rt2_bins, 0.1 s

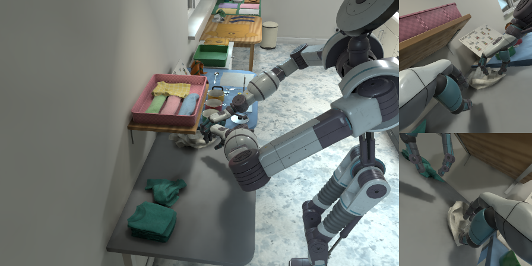R 655 -354 776, 35 18 -92, 80 44 40, 44, tips 22 31 152, 30 92 154, 6 98 154. L 617 -166 852, 34 -24 -91, -74 53 -41, 35, tips 21 -30 153, 30 -86 155, 6 -86 155. Base. Camera 456 1285 1892, 13 -82 -56, -99 -15 -1

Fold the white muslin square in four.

0 127 127 128 129 127 127 143 127 121 129 128 130 129 128 129 129 128 128 128 128 128 128 179 128 128 128 128 128 128 128 128 128 128 128 128
